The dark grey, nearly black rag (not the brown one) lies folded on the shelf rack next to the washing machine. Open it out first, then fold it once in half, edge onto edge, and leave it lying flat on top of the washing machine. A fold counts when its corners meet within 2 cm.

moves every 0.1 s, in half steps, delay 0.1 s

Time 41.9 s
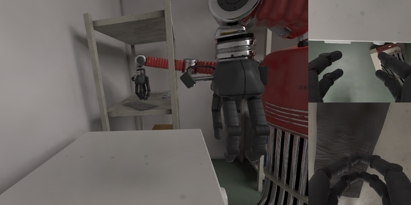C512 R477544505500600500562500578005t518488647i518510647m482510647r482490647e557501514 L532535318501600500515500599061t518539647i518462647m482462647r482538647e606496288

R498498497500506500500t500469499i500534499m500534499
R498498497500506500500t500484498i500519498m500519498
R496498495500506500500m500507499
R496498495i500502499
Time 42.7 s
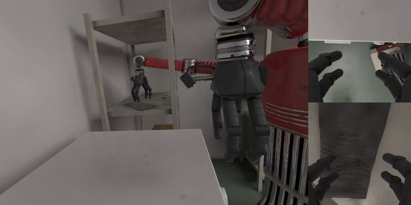C512 R475545503500600500568500573080t518452646i518548646m482548647r482452647e555501511 L532535318501600500515500599061t518539647i518462647m482462647r482538647e606496288

R496500495500506500500
R496498495500504500500
R496498495500504500500
R498498497500506500500
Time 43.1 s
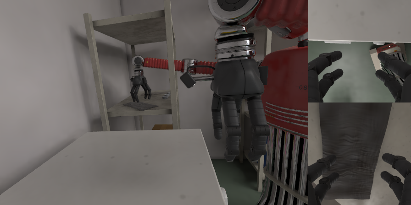C512 R474545502500600500571500571078t518453646i518547647m482547647r482453647e554501509 L532535318501600500515500599061t518539647i518462647m482462647r482538647e606496288

R496498498500506500500
R496498495500506500500
R496498495500506500500
R498498497500506503500
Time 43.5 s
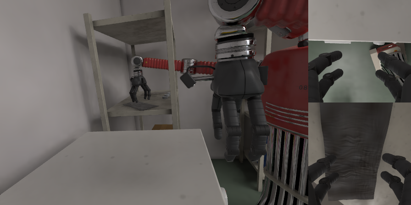C512 R473546501501600500574500567078t518453646i518547647m482547647r482453647e553501506 L532535318501600500515500599061t518539647i518462647m482462647r482538647e606496288

R498498497500504503500
R498498497500504500500
R496498495500506500500
R496500495500506500500
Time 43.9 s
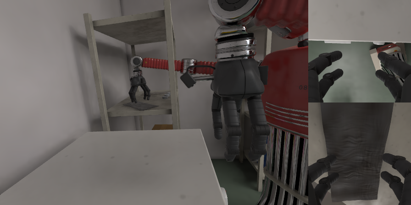C512 R472546500500600500576500565078t518453646i518547647m482547647r482453647e553501505 L532535318501600500515500599061t518539647i518462647m482462647r482538647e606496288

R498500497500506500500
R498498497500506500500
R498500497500506500500
R498504497500504500500
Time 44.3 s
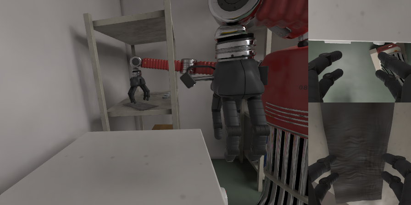C512 R471546500500600500579500561078t518453646i518547647m482547647r482453647e552501503 L532535318501600500515500599061t518539647i518462647m482462647r482538647e606496288

R498510497
R499516498500502500500
R502520499
R501518502
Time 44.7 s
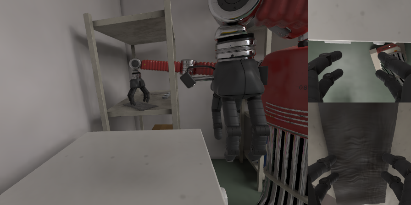C512 R470550499500600500580500559078t518453646i518547647m482547647r482453647e551502501 L532535318501600500515500599061t518539647i518462647m482462647r482538647e606496288

R501514502
hold
hold
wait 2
R504500502t500501500i500498500m500498500r500503500
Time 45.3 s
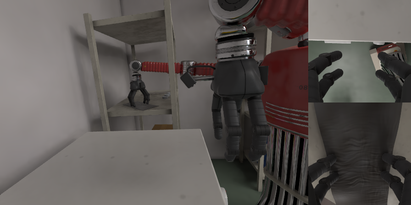C512 R470552499500600499581500559078t518453646i518547647m482547647r482453646e551504502 L533535318501600500515500599061t518539647i518462647m482462647r482538647e606496288

R508502504t500506500i500490500m500491500r500510500
R509502506t500521498i500469495m500469495r500532495
R509502506500500500500t500536492i500451485m500451485r500550485
R506502505t500540487i500448477m500448477r500553477
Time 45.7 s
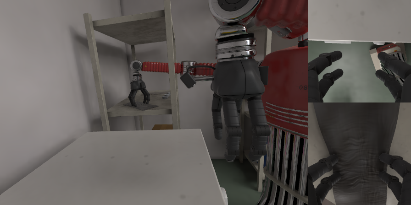C512 R471552499500600499580500559062t518460646i518537646m482539646r482461646e552504505 L533535318501600500515500599061t518539647i518462647m482462647r482538647e606496288

R506498505t500529488i500465482m500465482r500535482
R509496506t500507498i500492497m500488495r500512495
R509494506t500497503i500507506m500503504r500497504
R508496504t500485506i500523510m500519508r500481508
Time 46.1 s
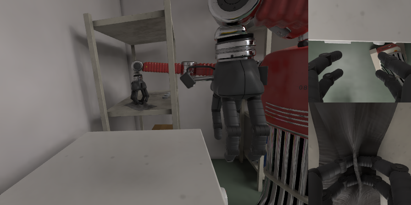C512 R472553500500600500580500559000t518487640i518504636m482508638r482492638e553505508 L532535318501600500515500599061t518539647i518462647m482462647r482538647e606496288

R508496504t500491505i500521510m500516508r500484508
R508498504t500469505i500496501m500495500r500504501
R508498507t500489502i500468486m500468486r500531487
R506502505t500508496i500453470m500453470r500546471
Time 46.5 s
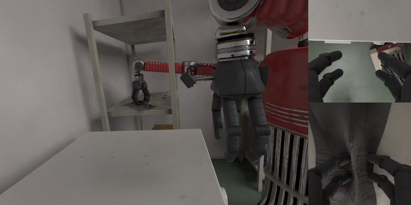C512 R473552501499600499581501559029t519475646i518520646m482521646r482480646e555505510 L533535318501600500515500599061t518539647i518462647m482462647r482538647e606496288

R506504505t500524492i500462474m500462475r500539474
R509500506t500525489i500473486m500459475r500544473
R509500506t500518493i500480494m500462480r500541478
R508502507t500515496i500492500m500474488r500532486
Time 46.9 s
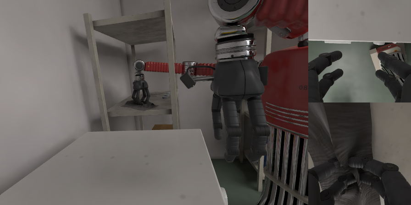C512 R475552502499600499580501559000t518474645i518489633m482505642r482490643e556505512 L532535318501600500515500599061t518539647i518462647m482462647r482538647e606496288

R508506507t500508502i500527511m500508501r500500499
R507508510t501510501i500541511m500520501r500490499
R507508510t501512501i500540510r500492500
R508502507t500505501i500517504m500513502
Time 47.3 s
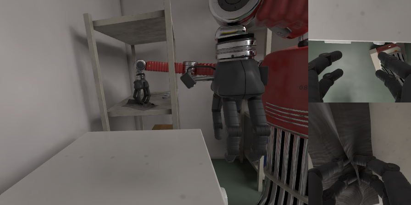C512 R476552503499600499580501559003t518478646i518497641m482506645r482489646e557505514 L532535318501600500515500599061t518539647i518462647m482462647r482538647e606496288

R509502506t500501500i500497500m500499501r500500501
R509502506t500501500i500495500r500504501
R509502506t500503500i500494500m500495500
R508502507t500505500i500494500m500494500r500505500
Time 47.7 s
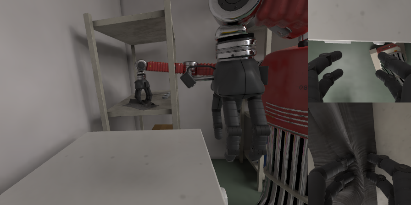C512 R477552504499600499580501559019t519484647i518519647m482519647r482482647e558505516 L532535318501600500515500599061t518539647i518462647m482462647r482538647e606496288

R508502507t500505500i500494500m500494500r500506500
Rt500506500i500494500m500494500r500506500
Rt500506500i500494500m500494500r500506500
Rt500506499i500494499m500494499r500506499
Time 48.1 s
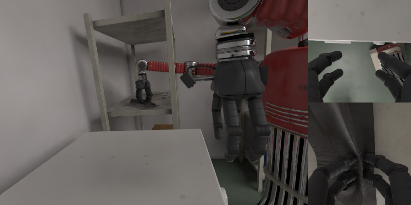C512 R478552505499600499580501559009t519490647i518514647m482513647r482487647e559505518 L533535318501600500515500599061t518539647i518462647m482462647r482538647e606496288

Rt500506499i500493499m500494499r500507499
Rt500506499i500493499m500493499r500507499
Rr500502499
Rt500501499i500498499m500493499
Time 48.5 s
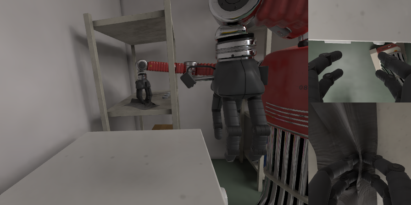C512 R478552505499600499580501559001t519494647i518511648m482510648r482491647e559505518 L533535318501600500515500599061t518539647i518462647m482462647r482538647e606496288

Rt500515492i500479489m500480489r500520490
Rt500527483i500463475m500464475r500537476
Rt500536474i500452461m500455461r500548462
Ri500452462
Rm500455462
R501496502
R501490502r500546463
R502478499
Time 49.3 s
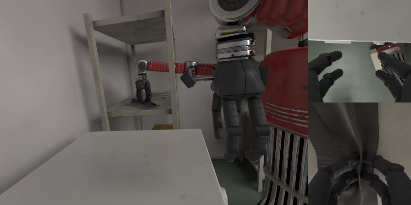C512 R478552505500600500580500559000t519495647i518510647m482507647r482492646e559505518 L532535318501600500515500599061t518539647i518462647m482462647r482538647e606496288

R502464499
R503456500
R503456500
R501460502
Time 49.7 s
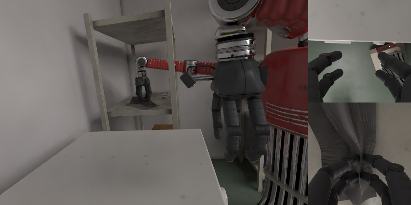C512 R478546505500600499580500559000t519495647i518510647m482507647r482492646e558503516 L532535318501600500515500599061t518539647i518462647m482462647r482538647e606496288

R501466502
R502478499
hold
hold
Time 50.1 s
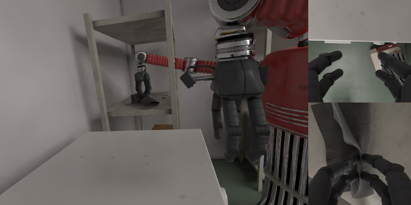C512 R478539505500600499580501559000t519495647i518510647m482507647r482492646e558500515 L532535318501600500515500599061t518539647i518462647m482462647r482538647e606496288

hold
hold
hold
hold
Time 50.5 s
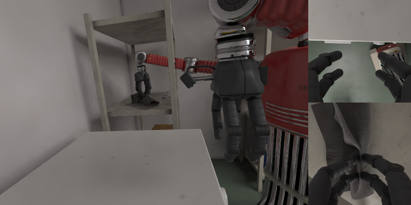C512 R478539505500600500580500559000t519495647i518510647m482507647r482492646e558500514 L532535318501600500515500599061t518539647i518462647m482462647r482538647e606496288

hold
hold
hold
R514476499500502500500
R530454500500504500500
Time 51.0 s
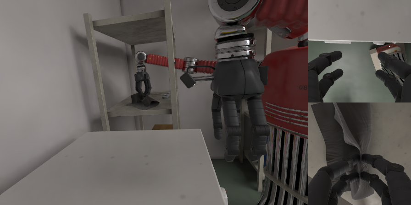C512 R478539505500600500581500559000t519495647i518510647m482507647r482492646e558500514 L532535318501600500515500599061t518539647i518462647m482462647r482538647e606496288

R548434497500508500500
R561432495500510500500
R574442492500510500500e545470554
R586456491500512500500e555470561
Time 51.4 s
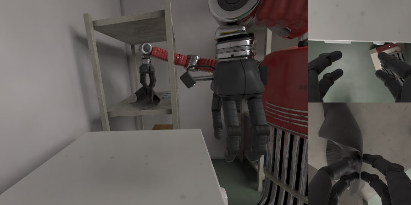C512 R489527504499600500584501555000t519495647i518510647m482507647r482492646e563496521 L532535318501600500515500599061t518539647i518462647m482462647r482538647e606496288

R598472487499514498500e560490565
R605484484499514498500e555506561
R605492484499512498500t500535475e553512555
R609492482499514498500
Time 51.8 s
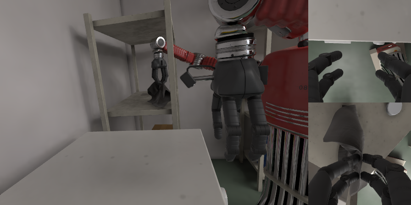C512 R506522501499600500588501547000t519495647i518510647m482507647r482492646e575493535 L532535318501600500515500599061t518539647i518462647m482462647r482538647e606496288

R609490479499514498500
R605492474500514497500
R598494465499514496500
R593496454498516497500
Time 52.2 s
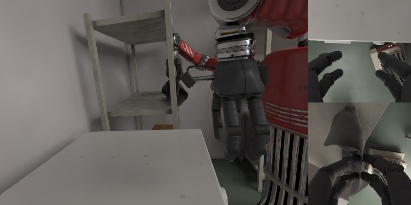C512 R528520497499600501592501538000t519495647i518510647m482507647r482492646e585497544 L533535318501600500515500599061t518539647i518462647m482462647r482538647e606496288

R589498442499516498500
R586500434499516498500
R582502429499516498500e498482494
R580502426499516498500
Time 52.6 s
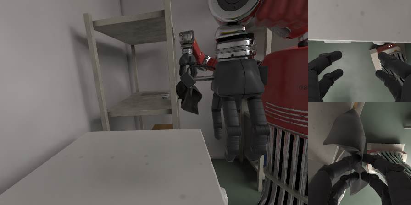C512 R549521483499600501597501526000t519495647i518510647m482507647r482492646e588497546 L532535318501600500515500599061t518539647i518462647m482462647r482538647e606496288

R569502422499516498500
R554502415499516498500
R537504405499514498500
R524506398499514498500e448452439
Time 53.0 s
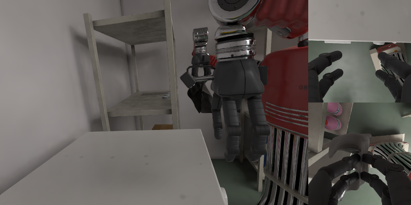C512 R562522466499600501599501515000t518495647i518510647m482507647r482492646e584491542 L532535318501600500515500599061t518539647i518462647m482462647r482538647e606496288

R513508396497512500500e449448428
R506506394497512500500
R505508392497512500500
R503508390497512500500
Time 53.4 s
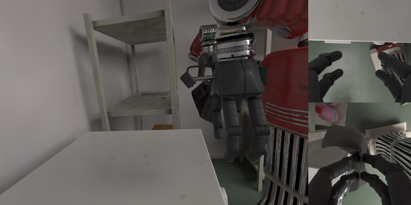C512 R564524444500600500600500506000t518495647i518510647m482507647r482492646e573481527 L532535318501600500515500599061t518539647i518462647m482462647r482538647e606496288

R504508395498512501500
R504506395498514501500
R504506395500512500500e472468399
R503508393500512500500
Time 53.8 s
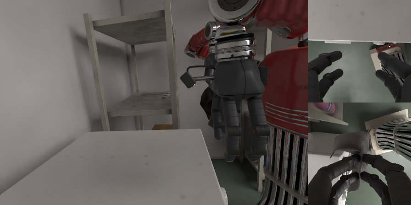C512 R565526422500600500600500496000t518495647i518510647m482507647r482492646e563474506 L532535318501600500515500599061t518539647i518462647m482462647r482538647e606496288

R499508398498510501500e476492401
R496508401498510501500e476506403
R491506407498508501500e485504409
R487506412498506501500e493502416
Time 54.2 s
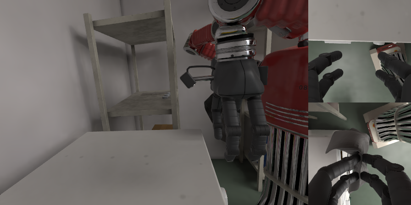C512 R564528400500600501599500489000t518495647i518510647m482507647r482492646e558471484 L532535318501600500515500599061t518539647i518462647m482462647r482538647e606496288

R485506416498504501500e496504421
R484508422498504501500e500506426
R486506434498504501500
R491504447
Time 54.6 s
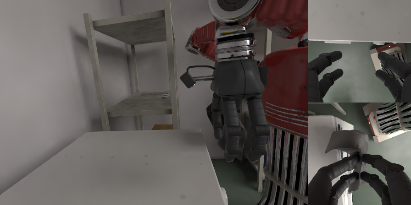C512 R561530383500600501599500486000t518495647i518510647m482507647r482492646e557472466 L532535318501600500515500599061t518539647i518462647m482462647r482538647e606496288

R496500471498502501500
hold
hold
hold
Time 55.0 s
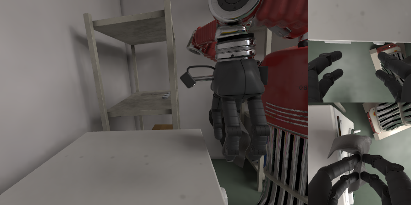C512 R559531377500600500599500485000t518495647i518510647m482507647r482492646e557473459 L532535318501600500515500599061t518539647i518462647m482462647r482538647e606496288

hold
hold
hold
hold
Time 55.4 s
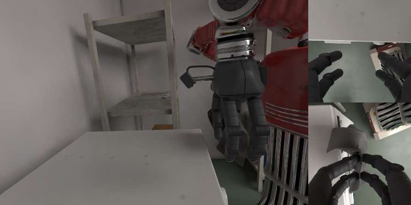C512 R559531377500600500599500485000t518495647i518510647m482507647r482492646e557473459 L532535318501600500515500599061t518539647i518462647m482462647r482538647e606496288

hold
hold
hold
hold
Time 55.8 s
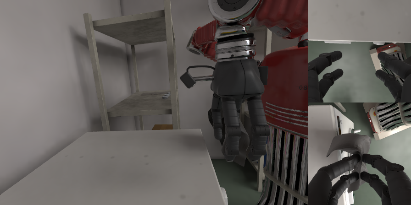C512 R559531377500600500599500485000t518495647i518510647m482507647r482492646e557473459 L532535318501600500515500599061t518539647i518462647m482462647r482538647e606496288

hold
hold
hold
hold
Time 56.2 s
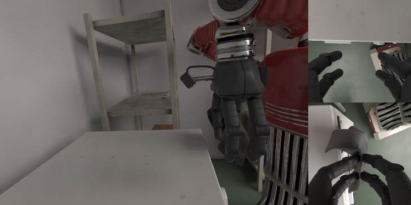C512 R559531377500600500599500485000t518495647i518510647m482507647r482492646e557473459 L532535318501600500515500599061t518539647i518462647m482462647r482538647e606496288

hold
hold
hold
hold
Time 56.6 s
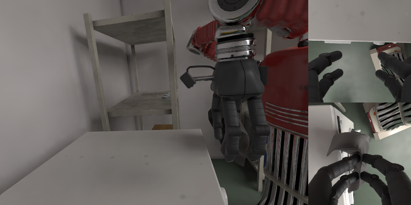C512 R559531377500600500599500485000t518495647i518510647m482507647r482492646e557473459 L532535318501600500515500599061t518539647i518462647m482462647r482538647e606496288

hold
hold
hold
R485506504
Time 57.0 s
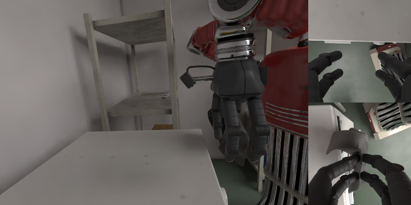C512 R559531377500600500599500485000t518495647i518510647m482507647r482492646e557473459 L532535318501600500515500599061t518539647i518462647m482462647r482538647e606496288

R466514505
R449524508
R440528510
R434530512
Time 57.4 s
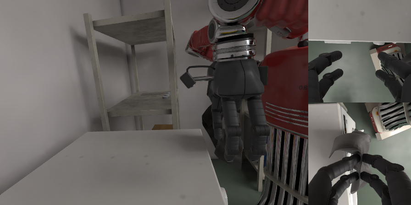C512 R553534378500600500599500485000t518495647i518510647m482507647r482492646e556475460 L532535318501600500515500599061t518539647i518462647m482462647r482538647e606496288

R428528511
R424526512
R422522513
R421520514
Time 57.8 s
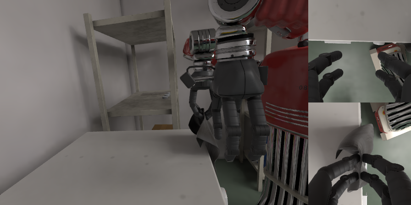C512 R535542381500600500599500485000t518495647i518510647m482507647r482492646e553482461 L532535318501600500515500599061t518539647i518462647m482462647r482538647e606496288

R421518514
R426520510
R433524510
R452530508
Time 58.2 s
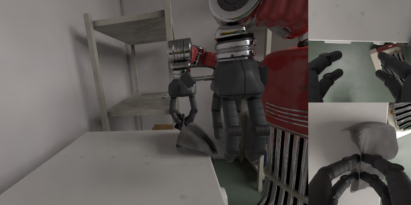C512 R519547383500600500599500484000t518495647i518510647m482507647r482492646e551487460 L532535318501600500515500599061t518539647i518462647m482462647r482538647e606496288

R469538505
R496546501
R518548497
R529546496
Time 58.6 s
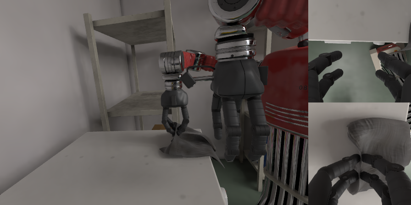C512 R514556384500600500599500485000t518495647i518510647m482507647r482492646e549493458 L532535318501600500515500599061t518539647i518462647m482462647r482538647e606496288

R530540497
R525532497
R516520498
R509508498
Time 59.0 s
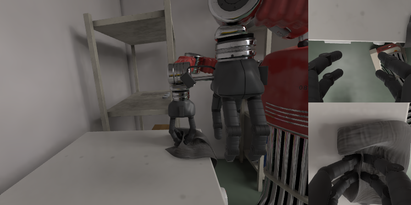C512 R519564383500600500599500484000t518495647i518510647m482507647r482492646e548496460 L532535318501600500515500599061t518539647i518462647m482462647r482538647e606496288

R506504501
hold
hold
hold
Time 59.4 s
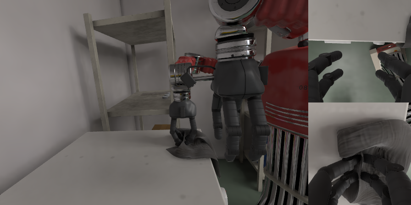C512 R520564383499600500599501484000t518495647i518510647m482507647r482492646e548496460 L532535318501600500515500599061t518539647i518462647m482462647r482538647e606496288

hold
hold
hold
hold
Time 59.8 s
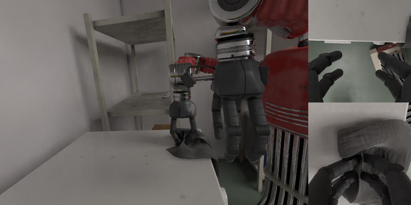C512 R520564383499600500599501484000t518495647i518510647m482507647r482492646e548496460 L533535318501600500515500599061t518539647i518462647m482462647r482538647e606496288

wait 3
R506504501t500533477i500454465m500457465r500544466
R507504500t500523486i500465479m500468479r500533480
R508504501t500504497i500489495m500491495r500509496
R510504500t500498499i500498499m500500499r500501500
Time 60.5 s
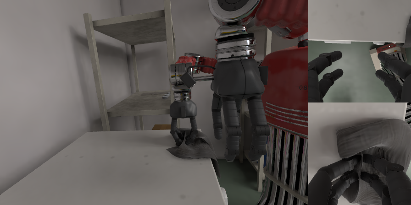C512 R520564383499600500599501484000t518494647i518510647m482507647r482492646e548496460 L533535318501600500515500599061t518539647i518462647m482462647r482538647e606496288

R510504500t500494499i500502499m500504499r500496500
R510504500t500497500i500501500m500502500r500498501
R508502501t500494500i500504500m500505500r500494501e502494499
R508502501t500494501m500503501r500494502
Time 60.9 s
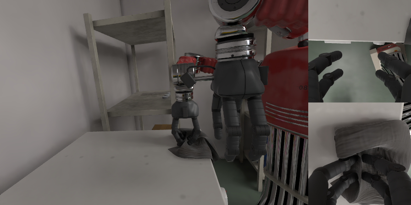C512 R522564383499600500599501484004t518490646i518510646m482510646r482491646e548496461 L532535318501600500515500599061t518539647i518462647m482462647r482538647e606496288

R509502498t500491500i500506500m500506500r500490501
R510502500t500496500i500503500m500503500
R508504501t500495500i500505500m500506500r500489501
R507502500m500506501r500490502
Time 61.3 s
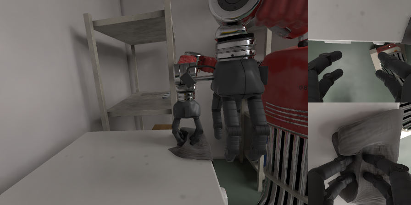C512 R523564383499600500599501484016t518482646i518514646m482514646r482485645e548495460 L532535318501600500515500599061t518539647i518462647m482462647r482538647e606496288

R507502500t500493501i500508501m500510501r500487502
R507502500i500506501
R508504501t500492500i500507500m500511500r500486501
R508504501t500495500i500505500r500490502
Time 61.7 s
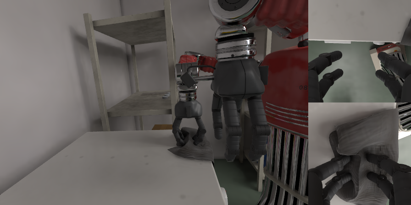C512 R525564382499600500599501484028t518476647i518520647m482522647r482477646e548495461 L533535318501600500515500599061t518539647i518462647m482462647r482538647e606496288

R508504501t500493499i500509500m500511500r500488501
R507504500t500494499i500509500m500509500r500489501
R507504500t500493500i500512500m500511500r500486501
R507504500i500514499m500512499r500484500
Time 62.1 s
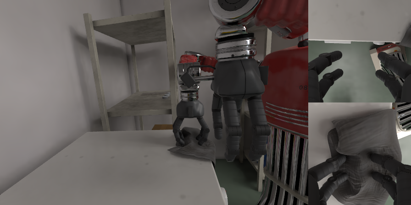C512 R526564382499600500599501484044t518468646i518528646m482532646r482469646e549494461 L533535318501600500515500599061t518539647i518462647m482462647r482538647e606496288

Rt500495500i500516499m500514499r500482500
Rt500493500i500518499m500516499r500481499
Rt500490500i500518499m500517499r500481499
Rt500491500i500515499m500510500r500483499
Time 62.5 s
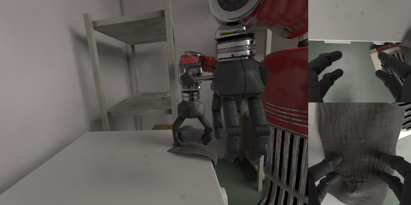C512 R527565382499600500599501485068t518461646i518545645m482547645r482454645e549494461 L533535318501600500515500599061t518539647i518462647m482462647r482538647e606496288

Ri500511499
Ri500499501m500495501r500493500
Rt500507500i500488502m500489502r500510502
Rt500517499i500472501m500475500r500529501
